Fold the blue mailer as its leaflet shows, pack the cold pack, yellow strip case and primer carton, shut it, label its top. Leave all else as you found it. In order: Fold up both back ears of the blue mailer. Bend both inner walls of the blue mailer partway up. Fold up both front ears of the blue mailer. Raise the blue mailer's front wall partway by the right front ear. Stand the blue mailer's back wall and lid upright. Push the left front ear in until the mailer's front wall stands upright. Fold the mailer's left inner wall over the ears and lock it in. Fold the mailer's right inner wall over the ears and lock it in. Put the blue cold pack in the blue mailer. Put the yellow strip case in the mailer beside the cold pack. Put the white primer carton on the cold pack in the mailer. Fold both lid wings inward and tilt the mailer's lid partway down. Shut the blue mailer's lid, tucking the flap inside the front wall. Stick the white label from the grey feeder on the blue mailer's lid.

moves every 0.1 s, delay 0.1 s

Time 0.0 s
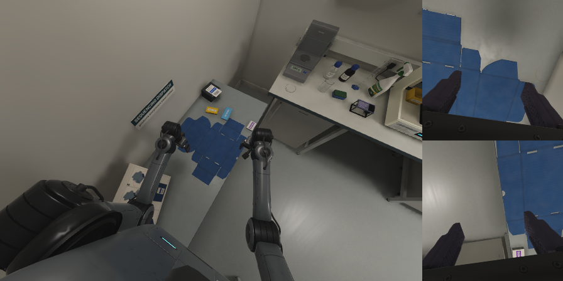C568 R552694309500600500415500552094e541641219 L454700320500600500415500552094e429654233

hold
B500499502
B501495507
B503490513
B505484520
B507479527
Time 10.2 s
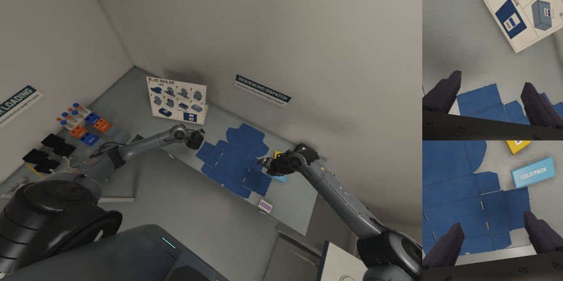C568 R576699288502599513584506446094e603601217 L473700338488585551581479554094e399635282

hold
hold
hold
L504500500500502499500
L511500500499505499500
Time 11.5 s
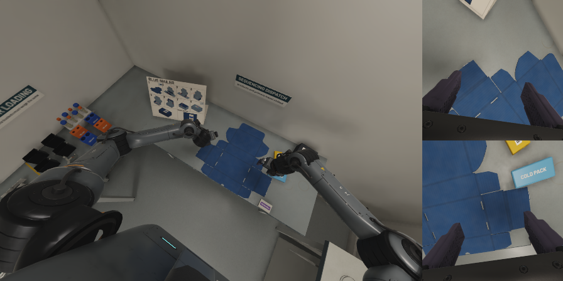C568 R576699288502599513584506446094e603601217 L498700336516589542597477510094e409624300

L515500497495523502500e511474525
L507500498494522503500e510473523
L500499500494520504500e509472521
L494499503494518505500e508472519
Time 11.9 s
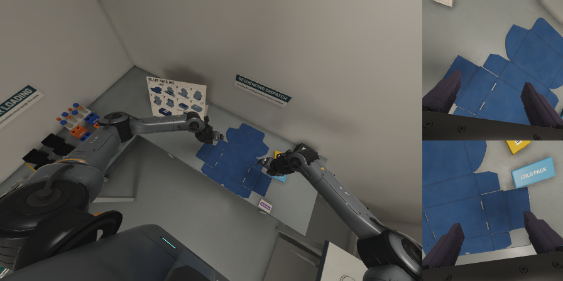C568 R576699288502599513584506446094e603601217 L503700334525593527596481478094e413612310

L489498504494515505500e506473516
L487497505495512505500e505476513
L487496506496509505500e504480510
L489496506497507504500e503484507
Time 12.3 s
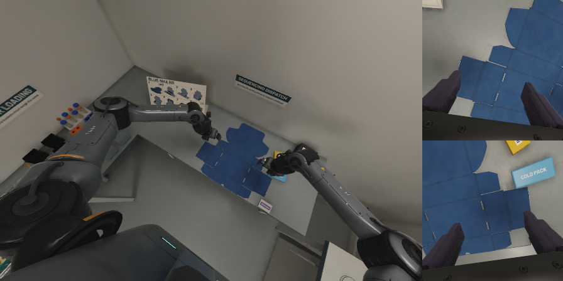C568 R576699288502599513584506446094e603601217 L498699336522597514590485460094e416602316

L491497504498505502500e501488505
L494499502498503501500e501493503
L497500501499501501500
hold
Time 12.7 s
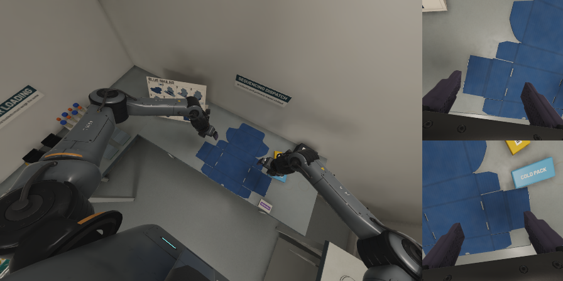C568 R576699288502599513584506446094e603601217 L495698338519598509588487454094e416598317

hold
hold
R500501500 L500501500
R500505500e500505500 L501505500e500506500
R500513500e501513500 L500513500e500513500
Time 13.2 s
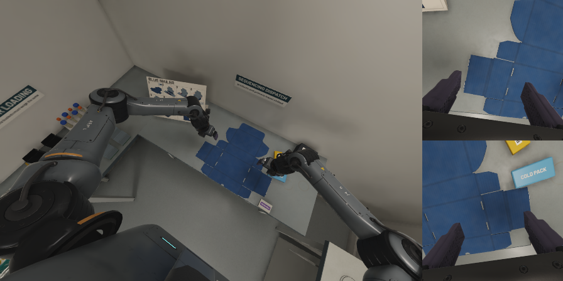C568 R576699288502599513584506446094e603602217 L495699338519598510588487454094e416599317

R500520499e500520499 L500520499e500520500
R500524500e499522500 L500524500e501522499
R500524500e499521500 L500524500e501521499
R500521500e500520500 L500521500e500520500
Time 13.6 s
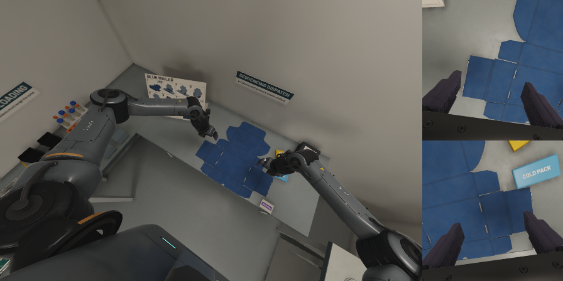C568 R576701288502599513584506446094e602603217 L495700338519598510588487454094e416600317

R500521500e500521500 L500520500e500521500
R500520500e501520499 L500520500e500520500
R500520500e500520499 L500520500e500520500
R500519500e500519500 L500519500e500520500
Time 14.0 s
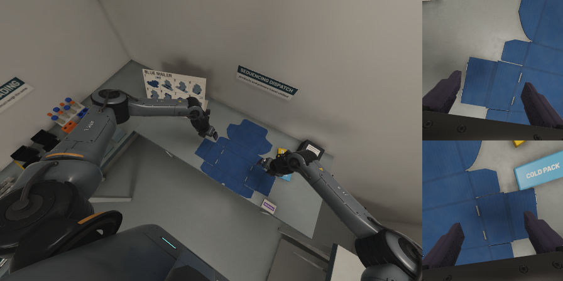C568 R576701288502599513584506446094e602603217 L495700338519598510588487454094e416600317

R500519500e500519500 L500519500e500519500
R500518500e501519499 L500518500e500519500
R500515500e502518499 L500515500e499518501
R500509500e502512499 L500509500e498513501
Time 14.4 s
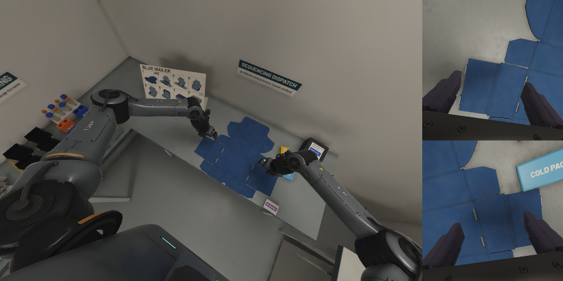C568 R576701288502599513584506446094e602603217 L495700338519598510588487454094e416600317

L500503500
hold
hold
hold
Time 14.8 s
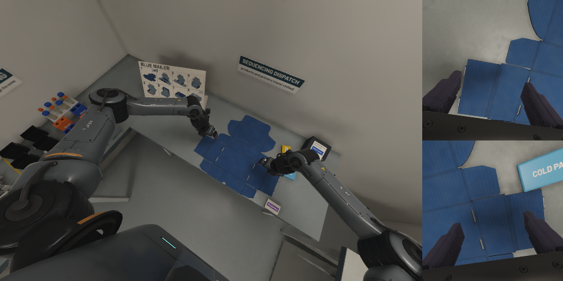C568 R576699288502599513584506446094e603601217 L495698338519598510588487454094e416598317

hold
R505503502499499500460 L503503503499501502460
R511506505498499500460 L506506507498501504460
R516507507497499500460 L510508509498501505460
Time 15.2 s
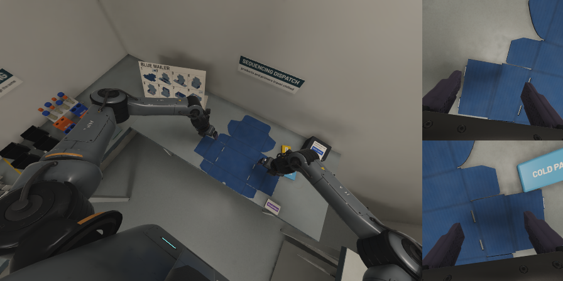C568 R577700288502599512584505446094e602601218 L495699339517598508588489454094e420599318

R517508508496499500460 L510510510498502506460
R518509508495499500460 L510512511498503507460
R519511509495499500460 L511513511498502507460
R518514508496498500460 L511515511497502507460
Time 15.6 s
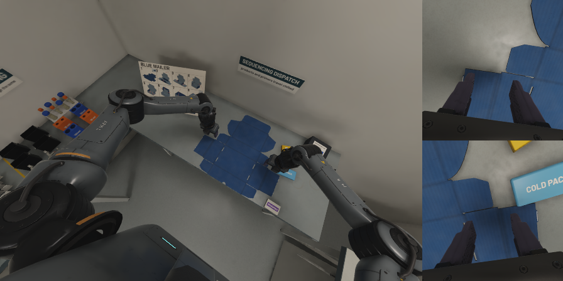C568 R585704292501600506585502447041e597602225 L500704344508600505587495451042e435601317

R516516507496498500466 L510517510498502506465
R512518506497499500500 L507518507499501505500
R508519505498500500500 L505519504499501504500
R504518502 L503518502
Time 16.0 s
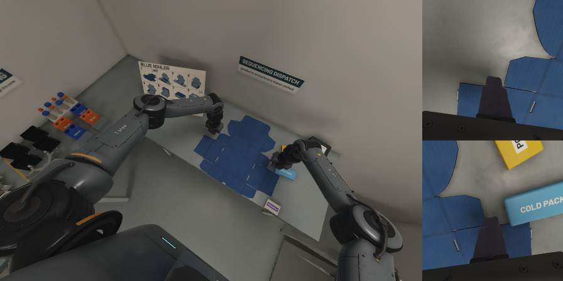C568 R591711295501600500586499449000e587605233 L504712347500600501586501449000e452605313

R502515502 L502515501
R501513501 L500512501
R499510501 L501510500
R500507501 L501507500
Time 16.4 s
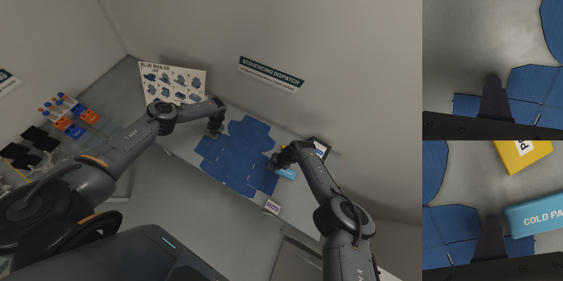C568 R592718296501600500586499449000e582608235 L505718348499600501586501449000e457608310

R500505500 L500505499
R500503500
L500502500
hold
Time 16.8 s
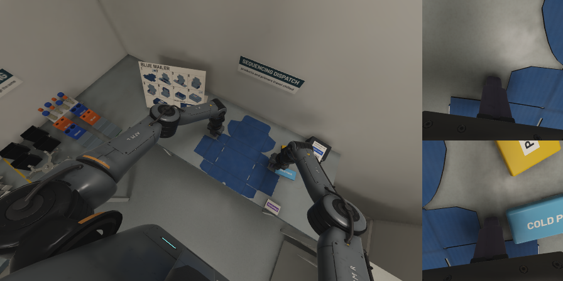C568 R592719296501600500586499449000e580609236 L505719348499600501586501449000e458608309

hold
R496501502 L506502496
R492501505500499500500 L511501493
R490501506500499500500 L513501492
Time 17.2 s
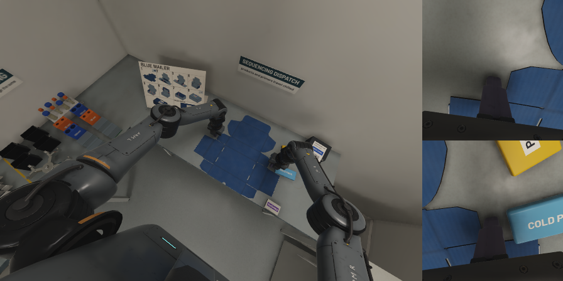C568 R590719297501600500586499450000e579609237 L507719346499600501586502449000e459608308

R493500503 L508500494
R496496501 L504496497
R496491502 L504491497
R495486504 L506486497
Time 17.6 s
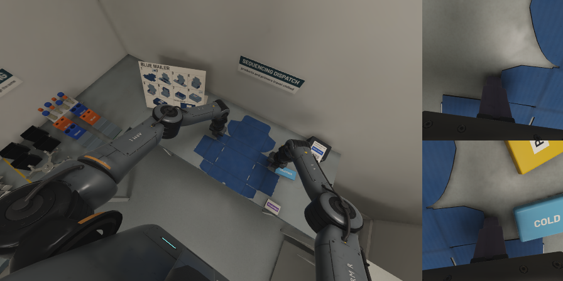C568 R590717297502600499586498449000e580608237 L508717346498600501586503449000e459607309

R494485504 L506485497
R497494502 L503494499
R500506500 L500505501
R503513497 L496513502
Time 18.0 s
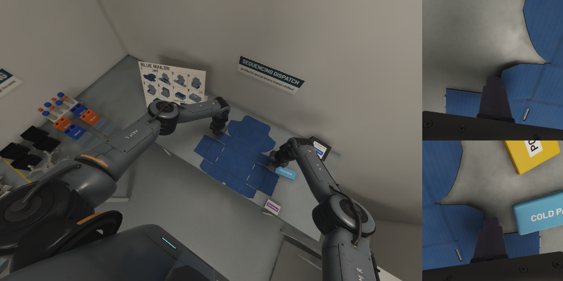C568 R590715298502600499586498449000e581607236 L508715346498600501586502449000e458606310

R505513496 L495514502
R501508500 L500508500
R494502504 L505502497
R494496504 L505495497
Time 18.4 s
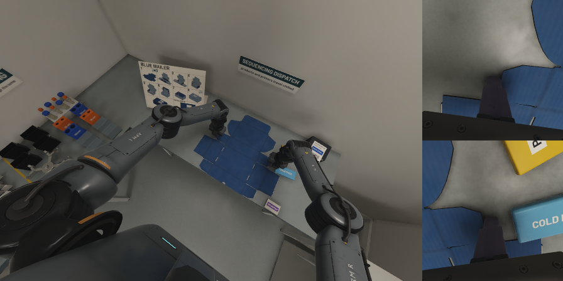C568 R590719297501600499586499449000e578609237 L508719346498600501586502449000e460608308

R495491503 L505491497
R494486504 L508486496499500499500
R492483505501500502500 L509483495498500498500
R488480507 L513480493
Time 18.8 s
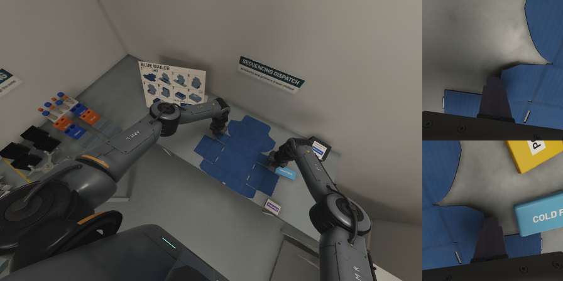C568 R589713298502600499586498449000e582606236 L509714345498600500586502449000e457606311

R484480509501499502500 L517480491
R478483513502499503500 L522483487499500497500
R472488516503500505500 L528487483498500495500
R466497518503499506500 L532497480497500494500
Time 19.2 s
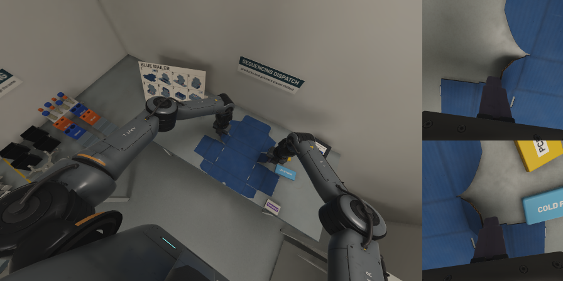C568 R581706303498600502586503449000e584603237 L518706341502600499586498449000e458602312

R471503515502500505500 L527504482497499495500
R475509514502500504500 L524510485497499496500
R479515512503500504500 L521514488498500496500
R485519509503500504500 L515518490498500496500
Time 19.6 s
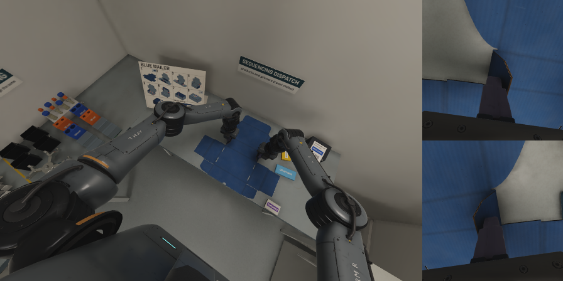C568 R569710310491599506586511450000e576605241 L529710333509599495586490450000e465605307

R490519506502500504500 L510519493498500496500
R494514503502500503500 L505515497498500497500
R497508501502500502500 L502509499499500498500
R500505500 L501505500
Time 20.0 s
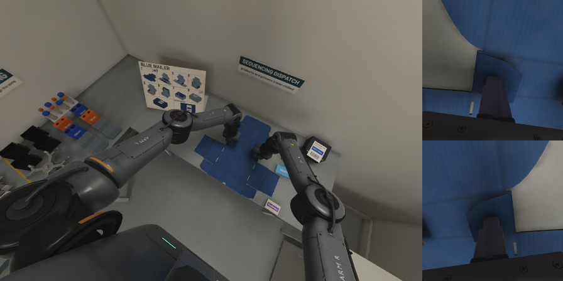C568 R566715311487599508585516450000e570609242 L531716332513599492585485450000e469609303

R500503500 L501503500500500499500
R500502501
hold
hold
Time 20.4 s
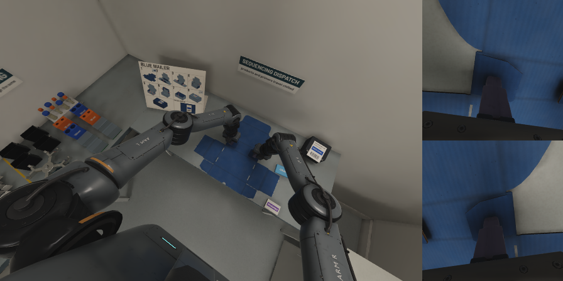C568 R566716311486599508585516450000e568609243 L532716332514599492585484450000e469609303

R500500500 L500501500
hold
R500501500
hold
